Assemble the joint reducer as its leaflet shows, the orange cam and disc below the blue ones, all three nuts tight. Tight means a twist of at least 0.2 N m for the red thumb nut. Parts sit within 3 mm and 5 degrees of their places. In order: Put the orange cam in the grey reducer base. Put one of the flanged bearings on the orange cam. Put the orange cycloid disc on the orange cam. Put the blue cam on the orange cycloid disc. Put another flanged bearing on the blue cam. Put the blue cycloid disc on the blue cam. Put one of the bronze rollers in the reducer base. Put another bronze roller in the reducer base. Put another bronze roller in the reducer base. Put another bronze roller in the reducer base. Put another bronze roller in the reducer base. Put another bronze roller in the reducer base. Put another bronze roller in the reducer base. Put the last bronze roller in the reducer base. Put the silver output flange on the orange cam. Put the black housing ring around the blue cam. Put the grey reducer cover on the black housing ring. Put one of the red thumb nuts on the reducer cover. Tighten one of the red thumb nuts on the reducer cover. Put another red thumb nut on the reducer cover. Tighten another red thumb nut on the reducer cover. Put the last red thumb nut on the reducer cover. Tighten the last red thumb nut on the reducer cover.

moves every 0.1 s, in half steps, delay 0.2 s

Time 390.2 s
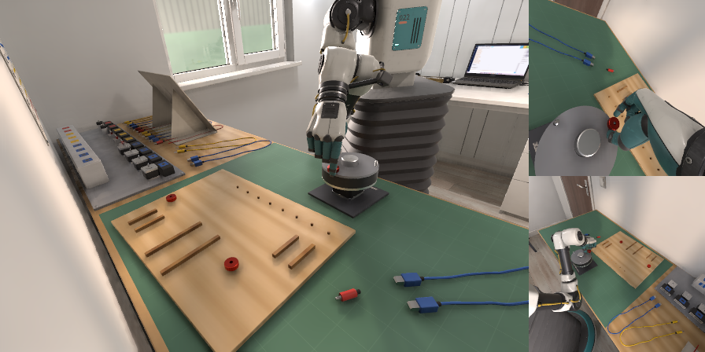C529 R535573388499600500480499402017t515524624i516569626m507543570r490540561l479539555e536577473

R506498504500412498500m500501502r500500502
R504498502500404498500r500500502
R502498498500400498500l501500501
R502496498502398496500l501500501
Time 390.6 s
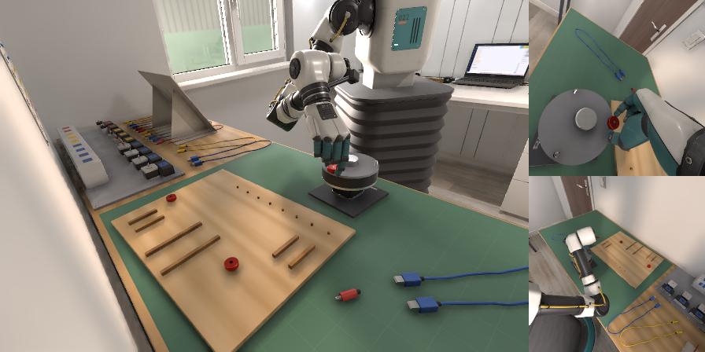C529 R535574389499600500541500409017t515524624i515569626m506543573r490540565l478539558e507560479

R506496502502396496500i501497499
R512496506502394496500i502496499
R514494512502394498500i502495499
R514494516502422498500
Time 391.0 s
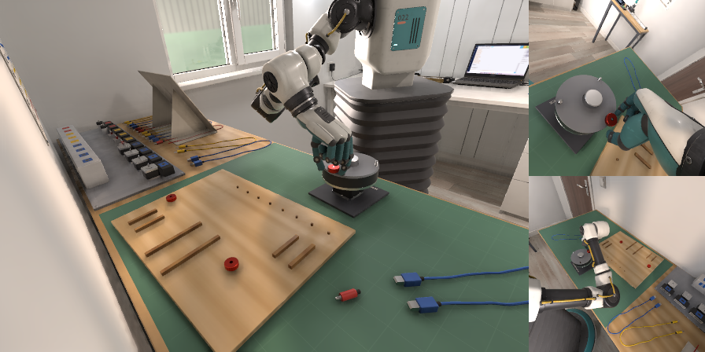C529 R533574387499600499590500457019t515524624i514572626m506544574r490540566l479539559e508556466

R504494508500466500500
Ri499500500
Ri499501500
hold
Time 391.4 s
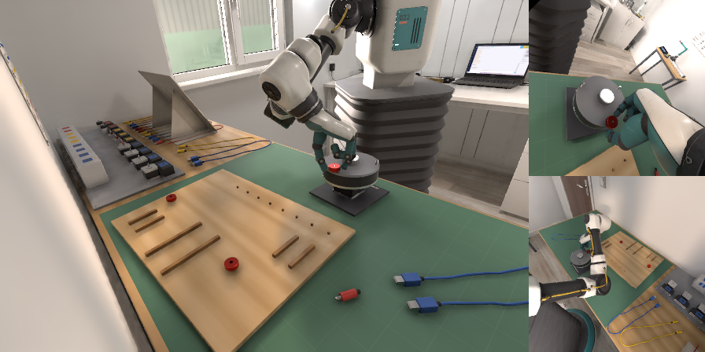C529 R535573389500600499600500499017t515524624i516568625m506544574r490540566l479539559e514557458

hold
R504496502
Rt500505500i500495500
R502496502500504500500
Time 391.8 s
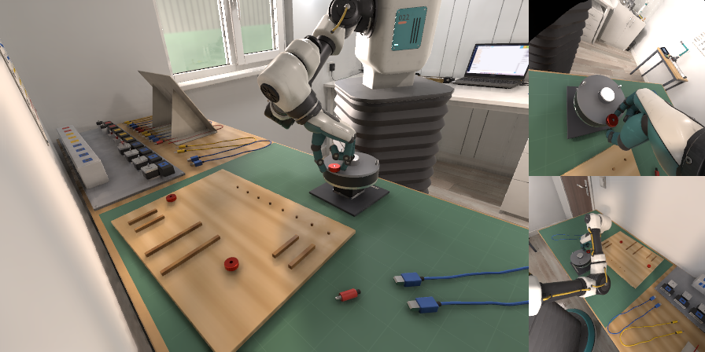C529 R535573388500600500600500499017t515524624i515569625m506544574r490540566l479539559e514557457

R502498502500510500500
R502498502500522500500t500504500i500501500
R500498502500538500500t500504500i500501500
R500496502500560500500
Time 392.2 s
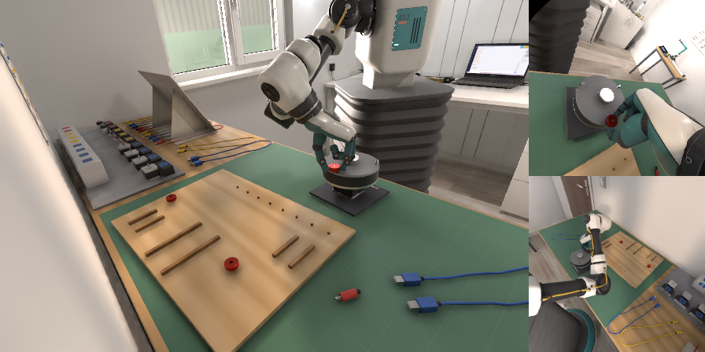C529 R535573388500600500600500491011t515529624i515567626m506544574r490540566l479539559e513557459

R502496504500576500500t501504498i501492498
R504496504500584500500t502511496i502484496m500500497r500500497l500500498
R504496502498586500500t503520493i504477493
R504496502498586500500t503520493i503479493m500500497r500500497l501500497
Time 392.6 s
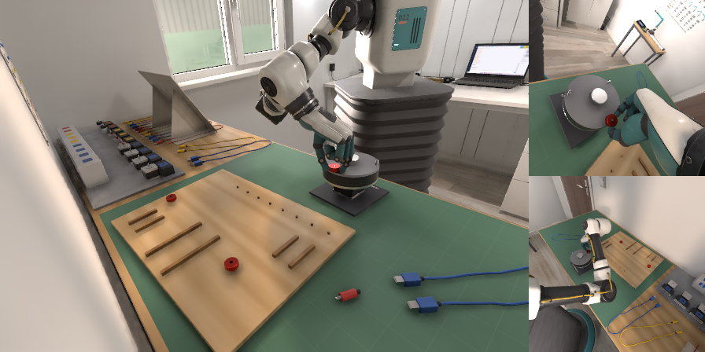C529 R534573388500600500587500452009t514532624i515566625m506544574r490540566l479539559e504555472

R506496502500584500500t504521493m500500497r500500497
R506496500500584500500t506521493m500500497l501501498
R506496500498586500500m500500497r500500497l500500498
R506496500498586502500t509521492m500500497l500500498
